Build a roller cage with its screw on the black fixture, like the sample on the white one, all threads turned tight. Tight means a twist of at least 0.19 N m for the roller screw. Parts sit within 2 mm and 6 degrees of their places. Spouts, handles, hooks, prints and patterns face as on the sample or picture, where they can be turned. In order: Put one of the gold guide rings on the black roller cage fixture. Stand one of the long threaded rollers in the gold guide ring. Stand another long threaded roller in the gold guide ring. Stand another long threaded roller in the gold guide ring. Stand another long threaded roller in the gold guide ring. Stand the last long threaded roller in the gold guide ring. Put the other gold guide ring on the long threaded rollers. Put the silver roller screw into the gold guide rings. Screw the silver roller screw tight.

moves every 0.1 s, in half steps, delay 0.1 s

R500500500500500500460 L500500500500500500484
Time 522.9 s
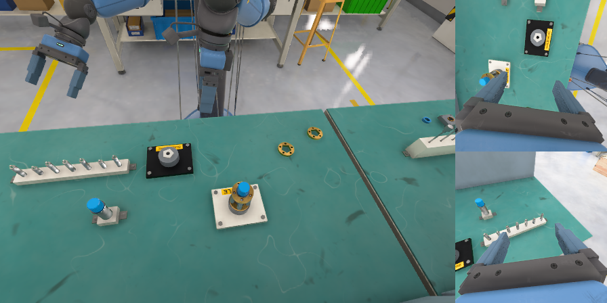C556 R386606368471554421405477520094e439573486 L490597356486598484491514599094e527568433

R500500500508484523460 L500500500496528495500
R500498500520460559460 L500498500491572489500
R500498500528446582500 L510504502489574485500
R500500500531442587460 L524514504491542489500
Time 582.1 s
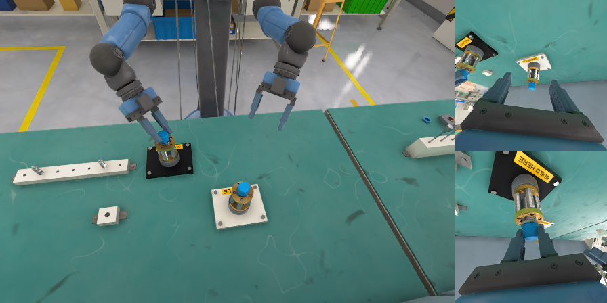C556 R461626347551573455566500576029e432581452 L533615354472578444589500455078e540584465

R499502498500538500500
R499502498500538500500
R499502498500536500500
R499502498500536500500
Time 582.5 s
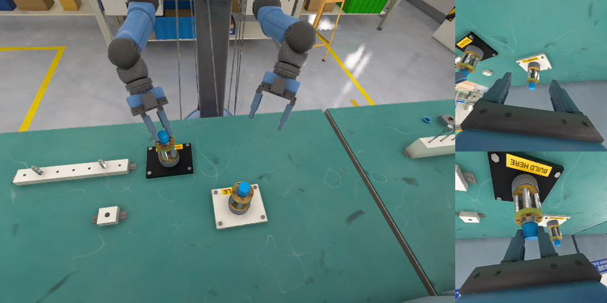C556 R461626347536573443584500554029e433583459 L533615354472578444589500455078e540584465

R499502498500538500500
R499502498500538500500
R499502498500536500500
R497502499500536500500
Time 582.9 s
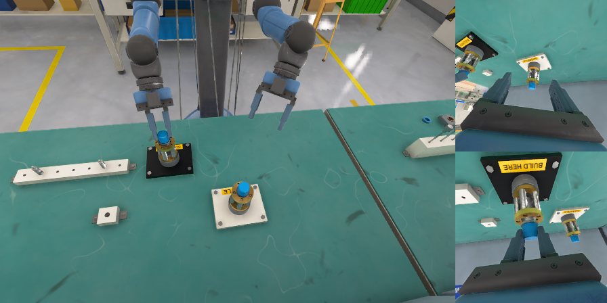C556 R460626346518573434596500527029e434583463 L533615354472578444589500455078e540584465

R497502499500536500500
R497502499500538500500
R497502499500538500500
R497502499500536500500
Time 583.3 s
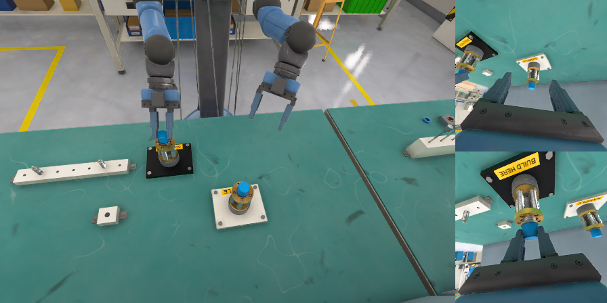C556 R460626346499573432600500498029e436583463 L533615354472578444589500455078e540584465

R498502501500536500500
R498502501500538500500
R498502501500538500500
R498502501500536500500 L500500500
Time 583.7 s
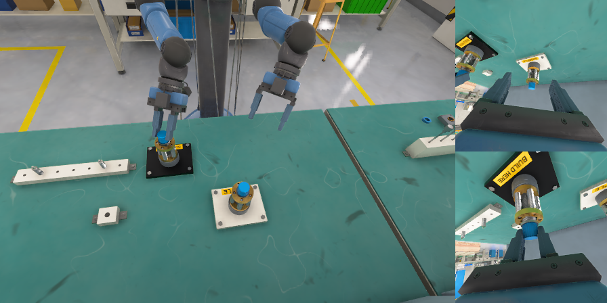C556 R459626346479573435595500470029e439582458 L533615354472578444589500455078e540584465

R498502501499536498500
R498502501499538498500
R498502501500538500500
R498502501499534498500
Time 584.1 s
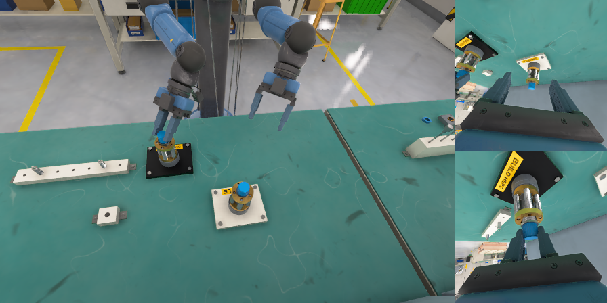C556 R459626347462573444583500444029e444581451 L533616354472578444589500455078e540584465

R500502500499520498500
R500502500
hold
hold
R500498500500500500500
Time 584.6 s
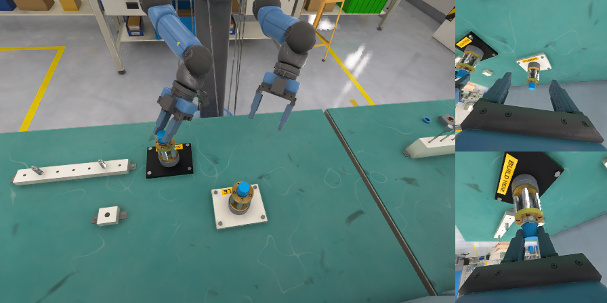C556 R459626347455573449575500434029e447579446 L533615354472578444589500455078e540584465

hold
hold
hold
R501498502
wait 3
R500500500500500500512
hold
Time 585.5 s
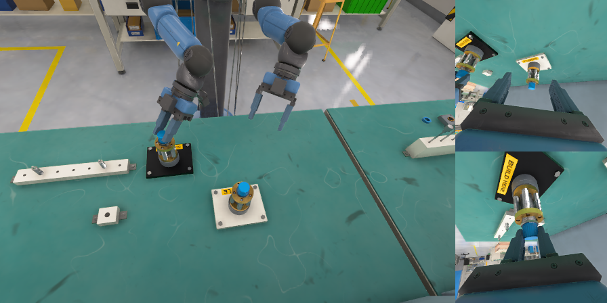C556 R459626347455573449575500434029e447579447 L533616354472578444589500455078e540584465

hold
hold
hold
hold
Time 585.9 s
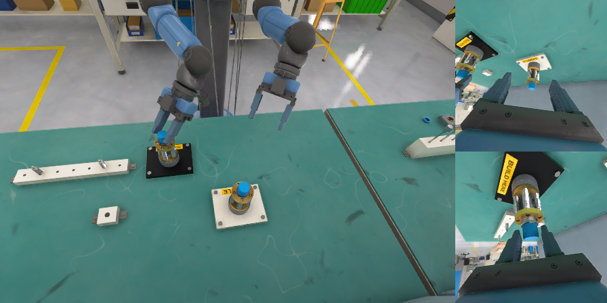C556 R459626347455573449575500434041e447579446 L533616354472578444589500455078e540584465

R501500502502500499500
R501502502511496491500
R500504500523492483500
R500506500527490481500
R502504499527492481500
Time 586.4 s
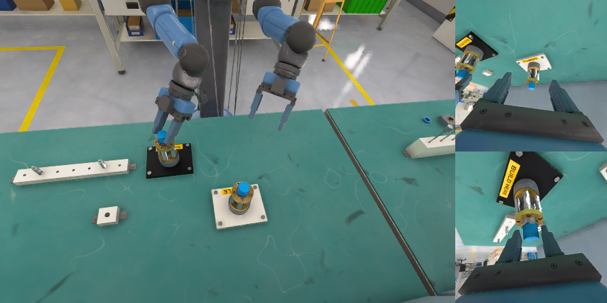C556 R459627347461580455577501436041e446578445 L533615354472578444589500455078e540584465

R501504502527492481500
R501502502527492481500
R501504502527492481500
R503502501527490481500
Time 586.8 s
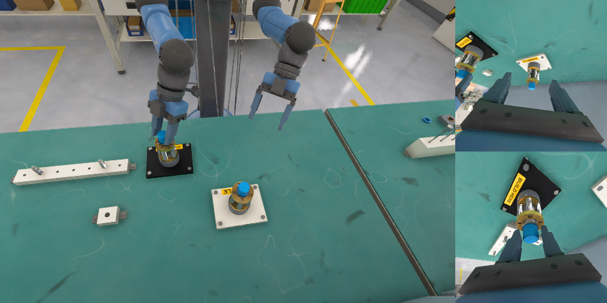C556 R459628347478594472582502442041e445576437 L533616354472578444589500455078e540584465

R503502503527490481500
R502504504527492481500
R502504504527492481500
R502502504524482485500
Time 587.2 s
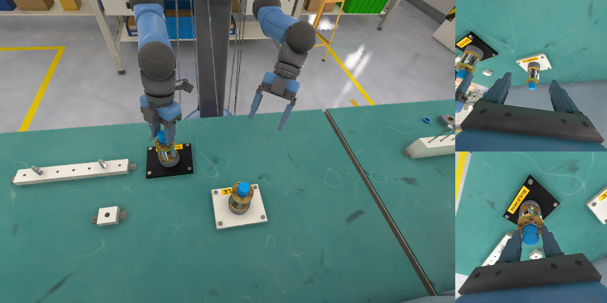C556 R460629347492599489585501448041e444573431 L533616354472578444589500455078e540584465

R501500502515446493500
R500500500505412498500
R501500502500396500500
R500498500498394501500
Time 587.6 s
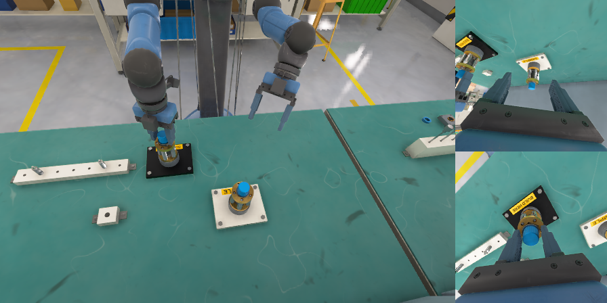C556 R460629348500600500599500484041e443570426 L533616354472578444589500455078e540584465

R500498500500394500500
R500500500500392500500
R500500500500392500500
R500500500500394500500
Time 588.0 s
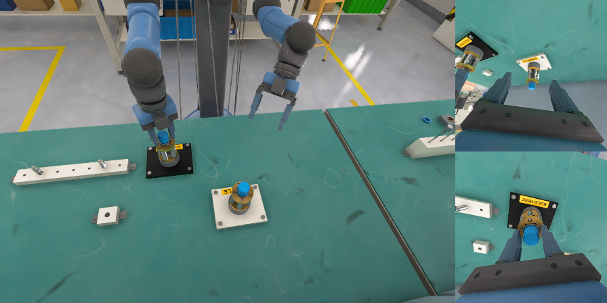C556 R460629348500600500572500569041e443570426 L533616354472578444589500455078e540584465

R500498500498394501500
R500498500498394501500
R501500502501394502500
R501500502501394502500
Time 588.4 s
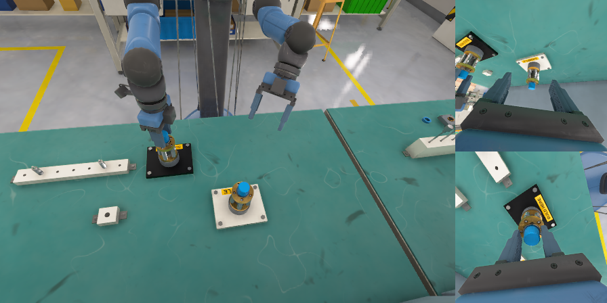C556 R460629348500600499509501600041e443570426 L533616354472578444589500455078e540584465

R500500500500392500500
R500500500500394500500
R500498500500394500500
R500498500500392500500
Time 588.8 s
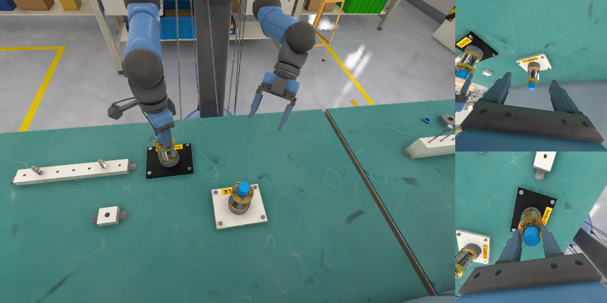C556 R460629348500600500434500575041e443570426 L533616354472578444589500455078e540584465

R500498500500394500500
R500500500500404500500
R500500500500444500500
R500500500500482500500
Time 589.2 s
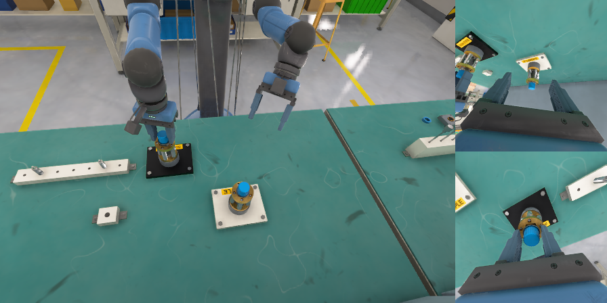C556 R460629348500600500400500506041e443570426 L533616354472578444589500455078e540584465

hold
hold
R500498500499500498460
hold
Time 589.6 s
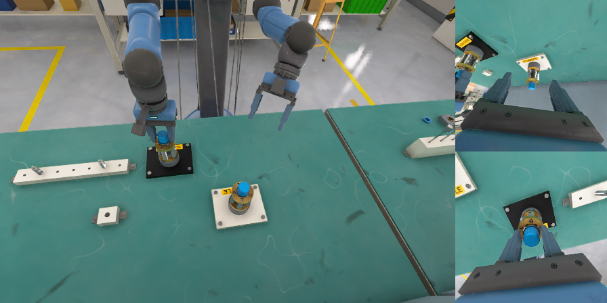C556 R460629348500600500400500498041e443570426 L533616354472578444589500455078e540584465

hold
hold
hold
R501500502
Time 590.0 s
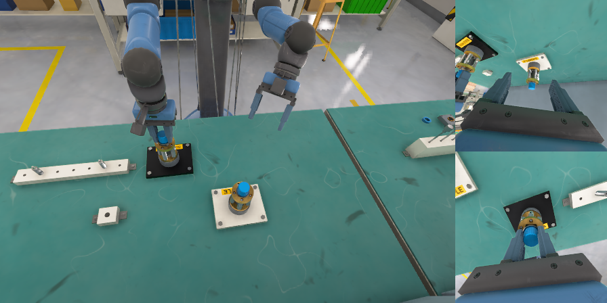C556 R460629348500600500400500498029e443570426 L533616354472578444589500455078e540584465

R501500502500512500500
R501500502500552500500
R501500502500590500500
R501500502500606500500
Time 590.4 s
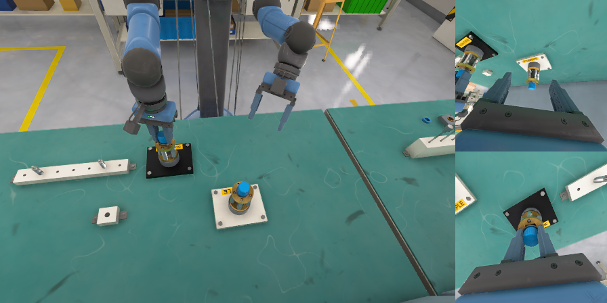C556 R460629348500600500406500534029e443570426 L533616354472578444589500455078e540584465

R503500501500608500500
R503500501500608500500
R503500501500610500500
R503500501500610500500
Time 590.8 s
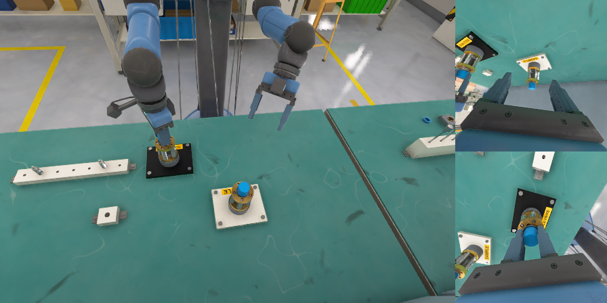C556 R460629348500600499453500588029e443570426 L533615354472578444589500455078e540584465

R504500500500610500500
R504500498500610500500
R504500498499608498500
R504500498499608498500
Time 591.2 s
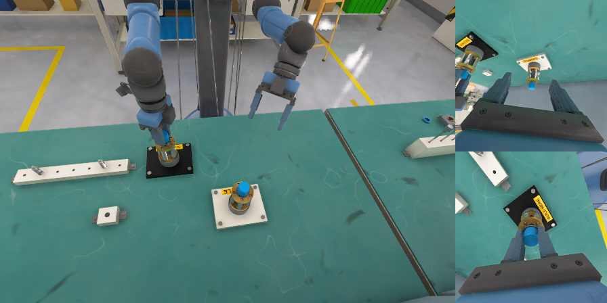C556 R460629348499600500534501594029e443570426 L533615354472578444589500455078e540584465

R503500497499610498500
R503500497499610498500
R503500497499610498500
R503500497499610498500
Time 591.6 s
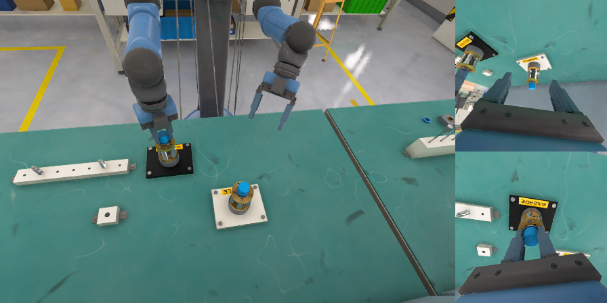C556 R460629348499600500593501538029e443570426 L533615354472578444589500455078e540584465

R502500495499610498500
R502500495499610498500
R502500495497608499500
R500500496497608499500
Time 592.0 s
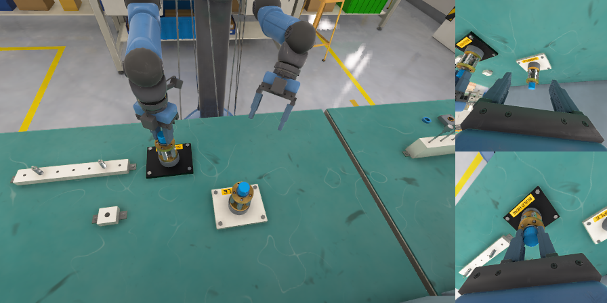C556 R460629348500600500590501456029e443570426 L533615354472578444589500455078e540584465

R500500496497610499500
R500500496497610499500
R498500496498610501500
R498500496498610501500
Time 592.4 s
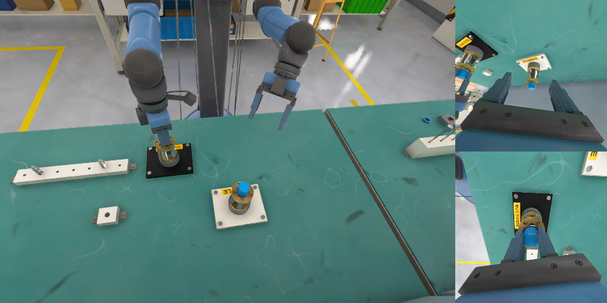C556 R460629348500600501528501404029e443570426 L533615354472578444589500455078e540584465

R498500496498610501500
R499500498498610501500
R497500499498610501500
R497500499498610501500
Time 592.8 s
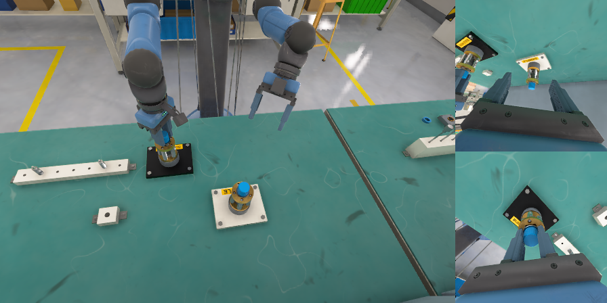C556 R460629348500600500447500415029e443570426 L533616354472578444589500455078e540584465

R498500501498598501500
R498500501498558501500
hold
hold
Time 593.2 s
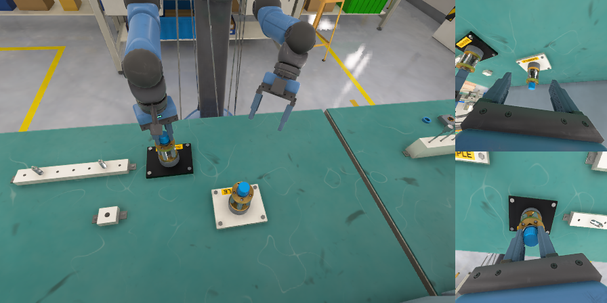C556 R460629348500600500410500457029e443570426 L533616354472578444589500455078e540584465

R500500500500500500512
hold
hold
hold
hold
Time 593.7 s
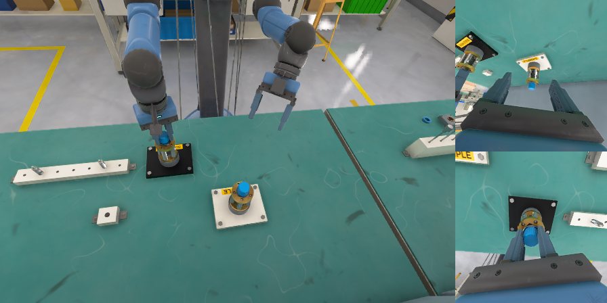C556 R460629348500600500410500457029e443570426 L533615354472578444589500455078e540584465

hold
hold
R500498500498472501500
R500498500498426501500
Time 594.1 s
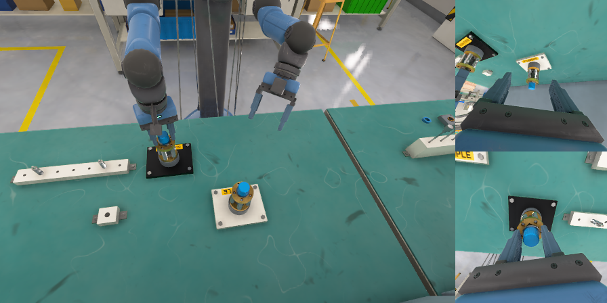C556 R460630348500600500411500455041e443570426 L533616354472578444589500455078e540584465

R501500502500398500500
R501500502501392502500
R500500500501392502500
R500500500500390500500
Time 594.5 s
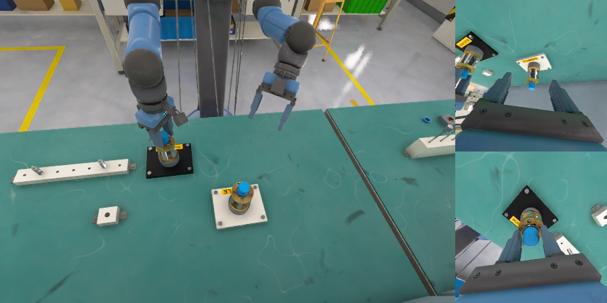C556 R460630348500600500466499406041e443570426 L533616354472578444589500455078e540584465

R500498500500390500500
R498498501500392500500
R500500500500392500500
R500500500500390500500
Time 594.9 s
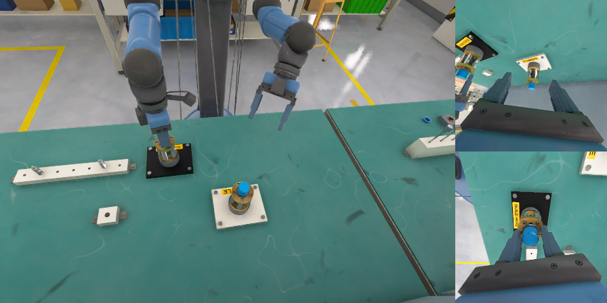C556 R460629348500600500547500412041e443570426 L533616354472578444589500455078e540584465

R500500500500390500500
R500500500500392500500
R500500500500392500500
R500498500500390500500
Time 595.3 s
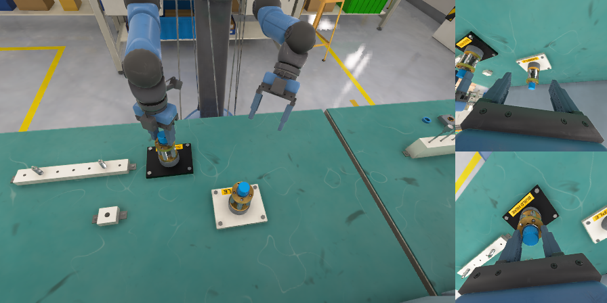C556 R460630348500600500597500476041e443570426 L533616354472578444589500455078e540584465

R500498500500390500500
R500498500498392501500
R500500500499392503500
R501500502501390502500
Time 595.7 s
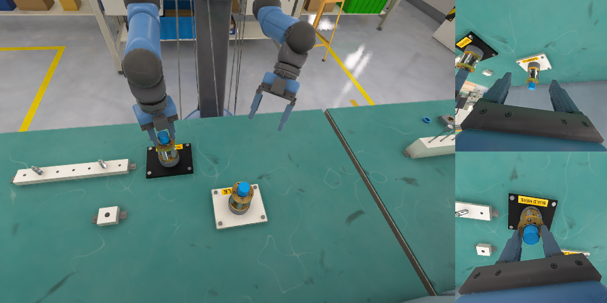C556 R460629348500600499583500556041e443570426 L533616354472578444589500455078e540584465

R501500502500390500500
R498500501500392500500
R498500501500392500500
R500498500500390500500
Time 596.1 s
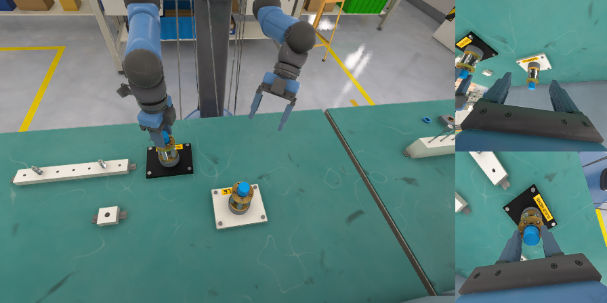C556 R460630348500600500514500599041e443570426 L533616354472578444589500455078e540584465

R500498500500390500500
R500500500500392500500
R500500500498392501500
R500498500498390501500
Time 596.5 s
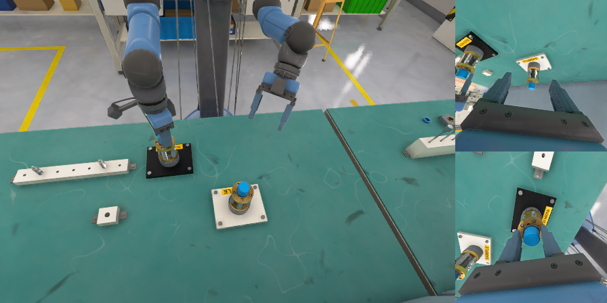C556 R460630348500600500436500577041e443570426 L533616354472578444589500455078e540584465

R501500502500390500500
R501500502500392500500
R500500500500420500500
R500500500500464500500
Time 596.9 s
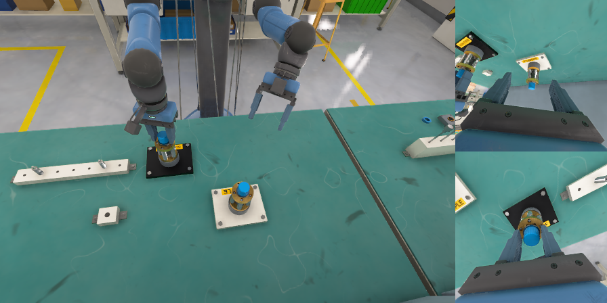C556 R460630348500600500400500507041e443570426 L533616354472578444589500455078e540584465

hold
hold
R500498500500500500460
hold
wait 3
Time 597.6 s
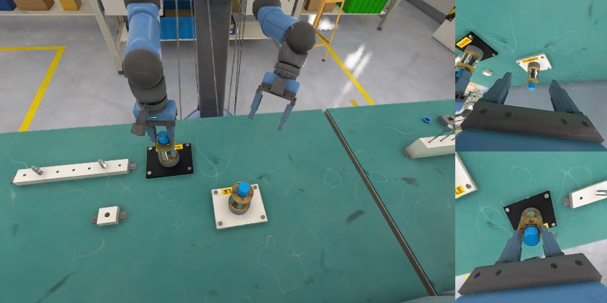C556 R460629348500600500400500498041e443570426 L533616354472578444589500455078e540584465

hold
R500500500500512500500
R500500500500552500500
R500500500500590500500
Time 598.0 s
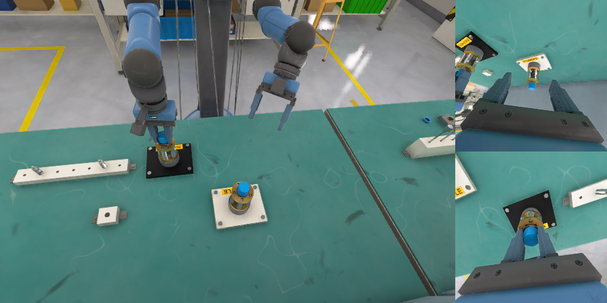C556 R460629348500600500400500502029e443570426 L533615354472578444589500455078e540584465

R500500500500606500500
R502500499500608500500
R502500499500610500500
R502500499500610500500
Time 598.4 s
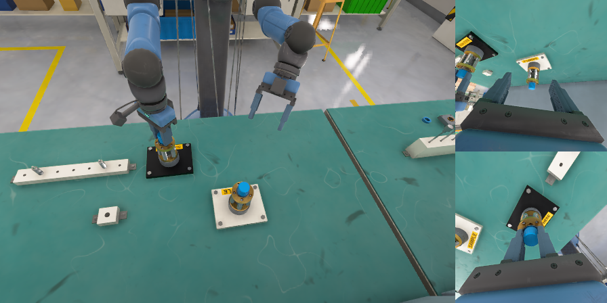C556 R460630348500600500428500570029e443570426 L533615354472578444589500455078e540584465

R502500499500610500500
R502500499500608500500
R504500498500608500500
R504500498499610498500
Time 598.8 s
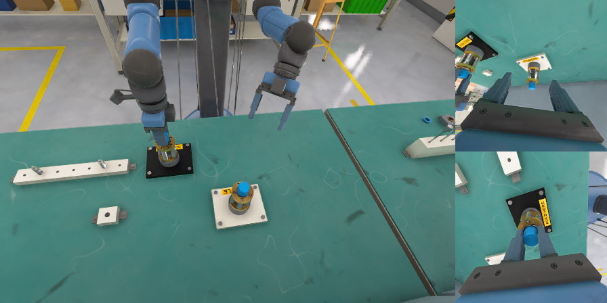C556 R460630348500600500504500600029e443570426 L533615354472578444589500455078e540584465

R504500498499610498500
R503500497499610498500
R503500497499608498500
R503500497499608498500
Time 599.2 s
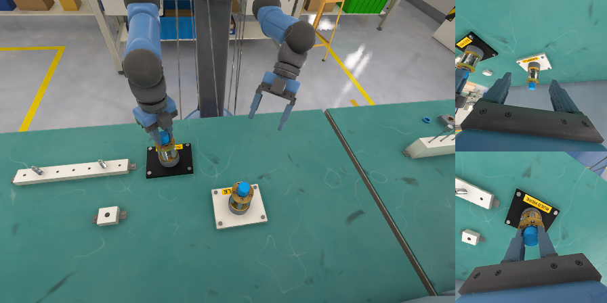C556 R460630348500600500577500564029e443570426 L533615354472578444589500455078e540584465

R503500497499610498500
R503500497499610498500
R500500496500610500500
R500500496500610500500
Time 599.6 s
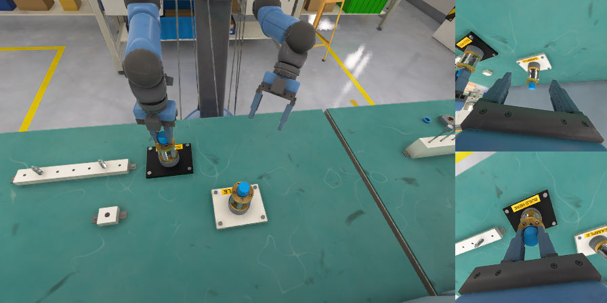C556 R460630348500600500599500485029e443570426 L533615354472578444589500455078e540584465

R500500496498610501500
R500500496498608501500
R500500496500608500500
R498500496498610501500
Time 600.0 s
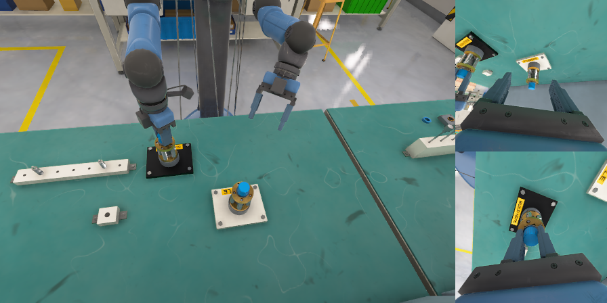C556 R460630348500600500556500417029e443570426 L533615354472578444589500455078e540584465

R499500498498610501500
R499500498500610500500
R499500498500610500500
R499500498500608500500
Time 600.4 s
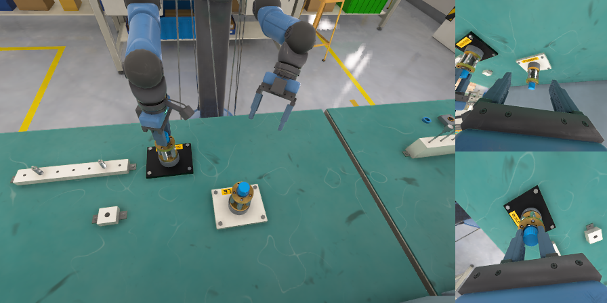C556 R460630348500600500475500403029e443570426 L533616354472578444589500455078e540584465

R499500498500608500500
R500500500500600500500
R500500500500558500500
R500498500500518500500
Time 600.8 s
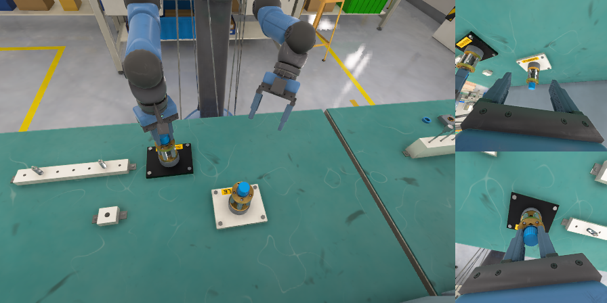C556 R460630348500600500411500455029e443570426 L533615354472578444589500455078e540584465

hold
hold
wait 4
R500496500500500500512
hold
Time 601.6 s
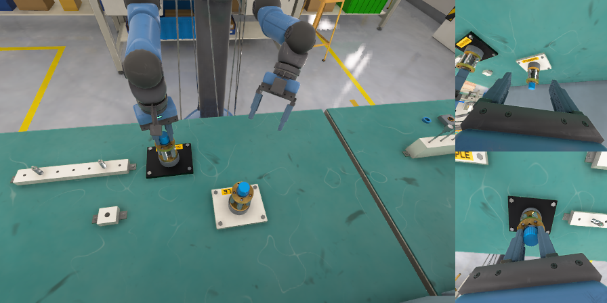C556 R460630348500600500409500458029e443570426 L533616354472578444589500455078e540584465

hold
hold
R501500502500490500500
R501500502500452500500
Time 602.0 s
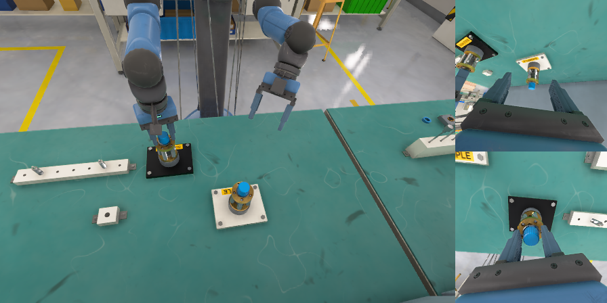C556 R460629348500600500410500457041e443570426 L533615354472578444589500455078e540584465

R500500500500416500500
R500500500500402500500
R500500500500398500500
R498500501500398500500
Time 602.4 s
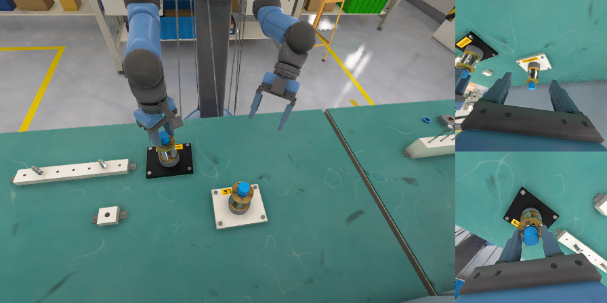C556 R460630348500600500452500412041e443570426 L533616354472578444589500455078e540584465

R498500501500398500500
R501500502500398500500
R501500502500398500500
R500500500498398501500
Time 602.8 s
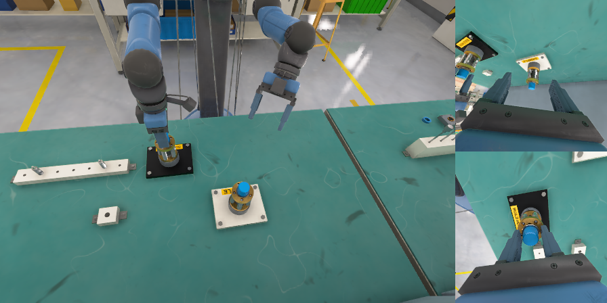C556 R460630348500600500537500407041e443570426 L533616354472578444589500455078e540584465

R500498500498398501500
R500498500500398500500
R500500500500398500500
R500500500501398502500
